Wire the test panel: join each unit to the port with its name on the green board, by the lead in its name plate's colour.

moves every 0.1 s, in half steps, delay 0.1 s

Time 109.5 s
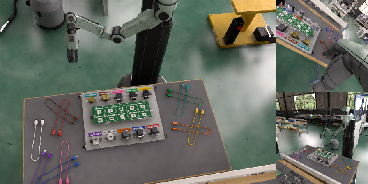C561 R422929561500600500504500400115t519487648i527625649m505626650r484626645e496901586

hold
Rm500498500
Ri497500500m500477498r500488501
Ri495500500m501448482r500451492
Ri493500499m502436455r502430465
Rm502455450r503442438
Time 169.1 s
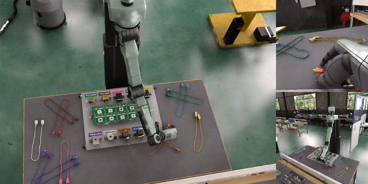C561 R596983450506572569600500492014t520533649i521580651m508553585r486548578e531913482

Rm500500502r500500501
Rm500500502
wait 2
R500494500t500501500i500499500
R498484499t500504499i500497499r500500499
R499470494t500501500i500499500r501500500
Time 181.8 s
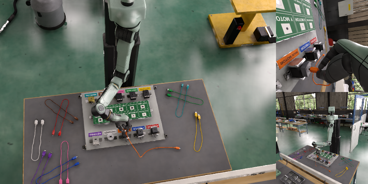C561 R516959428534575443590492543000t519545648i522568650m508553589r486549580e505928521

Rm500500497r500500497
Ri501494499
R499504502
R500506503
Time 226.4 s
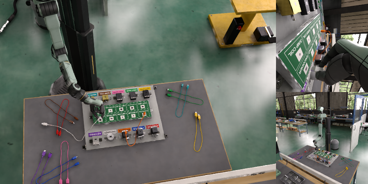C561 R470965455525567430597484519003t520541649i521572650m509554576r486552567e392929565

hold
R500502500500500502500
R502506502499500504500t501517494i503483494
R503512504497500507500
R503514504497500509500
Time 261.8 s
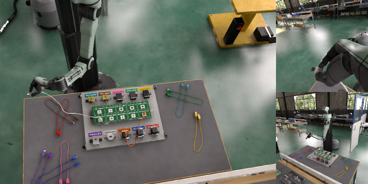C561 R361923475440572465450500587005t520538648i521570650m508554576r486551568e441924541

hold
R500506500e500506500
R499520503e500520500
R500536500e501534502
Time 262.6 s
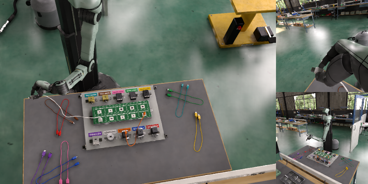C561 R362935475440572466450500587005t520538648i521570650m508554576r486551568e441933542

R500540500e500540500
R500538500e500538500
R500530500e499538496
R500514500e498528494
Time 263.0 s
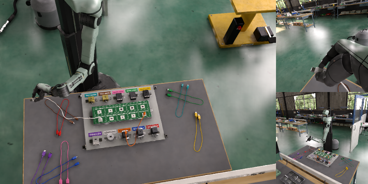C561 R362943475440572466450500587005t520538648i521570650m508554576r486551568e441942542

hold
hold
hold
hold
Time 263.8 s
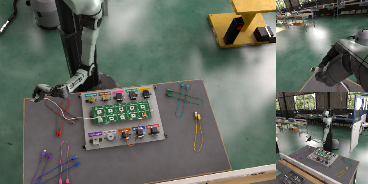C561 R362944475440572465450500587005t520538648i521570650m508554576r486551568e441945541

Rt502507499r500500501 E593500
E611500
E611500
E592500
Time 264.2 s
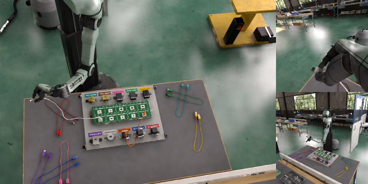C561 R362944475440572465450500587005t520538649i521570650m508554576r486551569e441945541

E559500
hold
hold
hold
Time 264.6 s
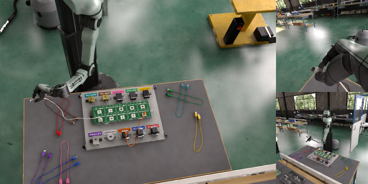C561 R362944475440572465450500587005t521538649i521570650m508554576r486551569e441945541

hold
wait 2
R510498496503496499500
R523494492506488496500
R535492488512476492500
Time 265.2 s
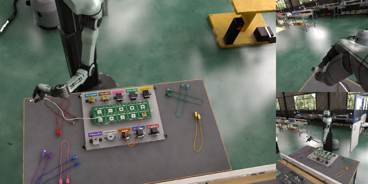C561 R362944474441573465449500586005t521538649i521570650m508554576r486551569e441945541

R543492485518464488500
R544494481522456487500
R542494480525450486500
R544496481524448488500
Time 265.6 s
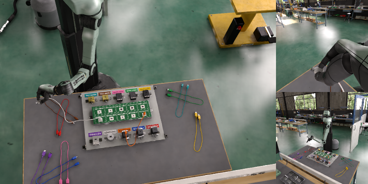C561 R372943471456581462429494570005t521538649i521570650m508554576r486551569e443946543

R545496479523448490500
R546496477523446492500t500509498i501491498
R546496477523446492500r500500499
R547498478522446494500t500508498i501492497
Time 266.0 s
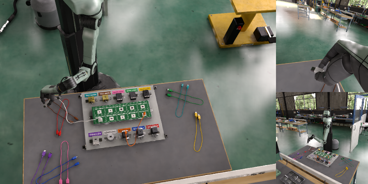C561 R383942466478591465407491534005t521538649i521570651m508554576r486551569e445947545

R548498476521446495500t501509497i502490496
R550500477520444497500t500508498i501491497
R551500475518444498500t501510497i502490497
R551500475515444500500t501512497i502489497m500500499
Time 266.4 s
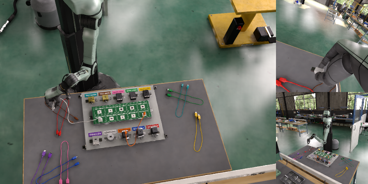C561 R394942461494597476401491491005t520538649i521570650m508554577r486551568e445947545

R551500475514444501500t501513497i502487496
R555500475516444504500t501515496i502485495
R557500475514444503500t501516495i502484494
R557502475511444504500
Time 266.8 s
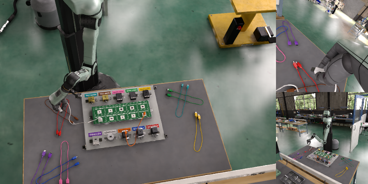C561 R407943456500599488414494449004t520538649i521570650m508554576r486551568e446947544

R555502475510444506500
R558502473510442508500
R560504474508442507500
R561506477505444509500
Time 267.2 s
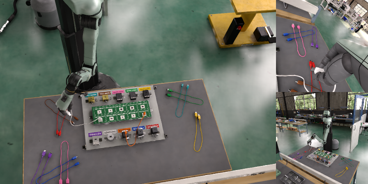C561 R419943451498600496444496417004t520538649i521569650m508554576r486551568e446946542

R563504477503444510500
R563504476503442510500
R563506476500442511500
R563508477498444510500
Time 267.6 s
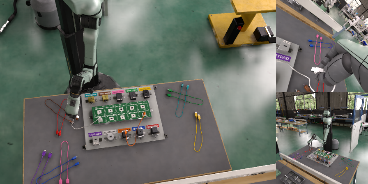C561 R433944446491600498486496401004t520538649i521569650m508554576r486551568e447946540

R563508477497444512500
R563506477495444513500
R562508479493444512500
R564510480491444512500
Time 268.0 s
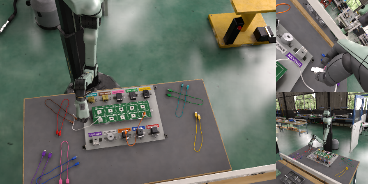C561 R447945440483598490530495405004t520538649i521569650m508554576r486551568e449945539

R564512480489444511500
R564512480487444510500
R561514481485444511500
R561516481483446510500
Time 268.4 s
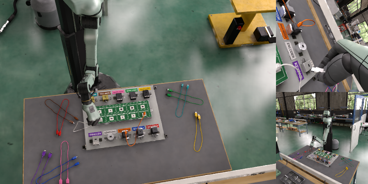C561 R461948435481595474568494427004t520538649i521569650m508554576r486551568e451945538

R561516481481446510500
R559518482477448508500
R557522482476448508500
R555528481473448509500
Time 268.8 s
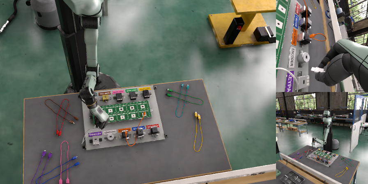C561 R475951430488588453592493462004t520538649i521569650m508554576r486551568e452945537

R552532482471450508500
R545540485472452506500
R535542488473458504500
R522536494478468502500
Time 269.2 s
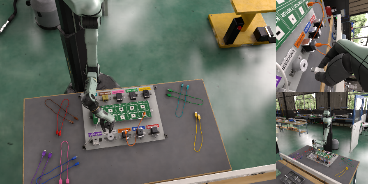C561 R486956426502577436600495497004t520538649i521569650m508554576r486551568e453945538

R512526498485480500500
R504514500493490502500t502513496i502487495
Rt501509498i501492497
Rt501507498i501493498
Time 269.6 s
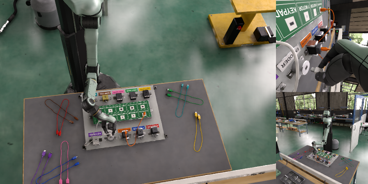C561 R491963424515567427598498519004t520538649i521569650m508554576r486551568e452945539

Rm500500501
R500502500501500498500t501508498
R499508502
R499512502501502498500
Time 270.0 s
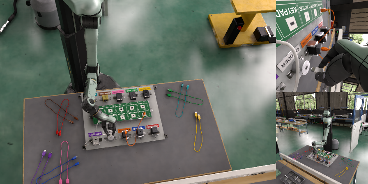C561 R492963424516567427598497519005t520538649i521570650m508554576r486551568e452945539

R501514503501502498500
R501514503501502498500
R501512503
R501508503
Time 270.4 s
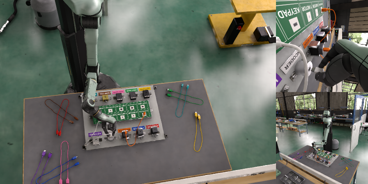C561 R492966424516567428598496518005t520538649i521570650m508554576r486551568e452946540

R500506500
R500506500
hold
Rt502510498i502490497m500500499
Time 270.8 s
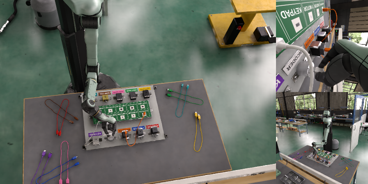C561 R492967425516567427598496518005t520538649i521570650m508554576r486551568e452946541

Rt502511497i502488496
Rt502513497i502486496
Rt502515496i502484495
R498502499t502517495i503483494
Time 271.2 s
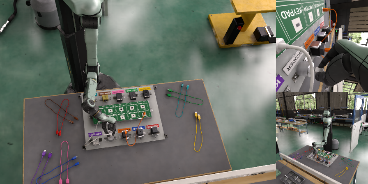C561 R492967425516567427598496518004t520538649i521570650m508554576r486551568e452946541

R497502501
R497500503t502512497i502488496
Rt501508498i501492497
R500500500
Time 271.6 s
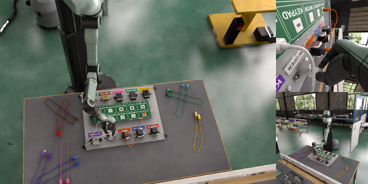C561 R491968425516567428598496518004t520538649i522570650m508554576r486551568e452946541

R503500497t501508498
R507500494
R507500492
hold
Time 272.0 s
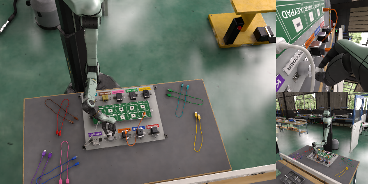C561 R492968424516567428598496518005t520538649i521570650m508554576r486551568e452946540

R500502500
R497504503
R496504505t502510498
R497504507t503511497i502490497
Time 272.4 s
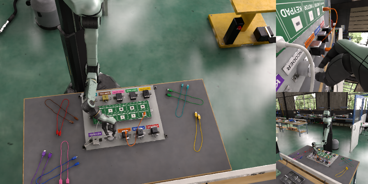C561 R492968424516567428598496518005t519538649i521570650m508554576r486551568e452946540

R498504506t503513496i502488496
R499504504t503514496i502486496
Rt503515496i502484495
Rt503517495i503482494
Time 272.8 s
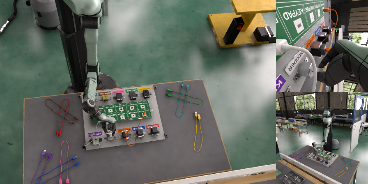C561 R491968425516567427598496518004t519538648i522570650m508554576r486551568e452946541

hold
hold
R500506500t503518495i503482493
R500508500
R498508499t504518495
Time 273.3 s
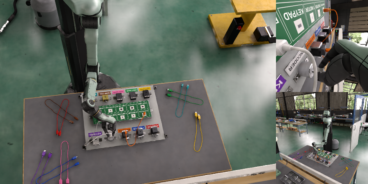C561 R491968425516567427598496518004t519539648i521570650m508554575r486551568e452946542

R498508499
R498508499
hold
hold
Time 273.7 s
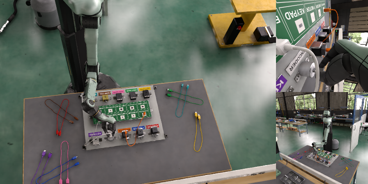C561 R491969425516567427598496518004t520539649i521570650m508554575r486551568e452946542

hold
R500508500
R500510500
R498512499
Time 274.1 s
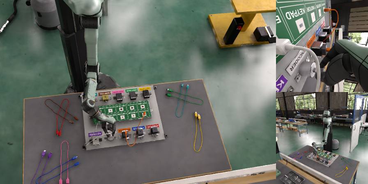C561 R491969425516567427598496518003t520539649i521570650m508554575r486551568e452946542

R499512497
R499512497
hold
hold
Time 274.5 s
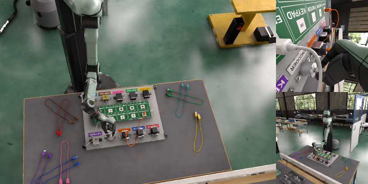C561 R491969425516567427598496518003t519540648i521571650m508554576r486551568e452946542

R499514497t505526491i505471488m500500501
R497518497t506534485i507464482
R497520497t506535485i507463481
R495522496502502501500i507462480
R495524496t508533486i507462481m500500499
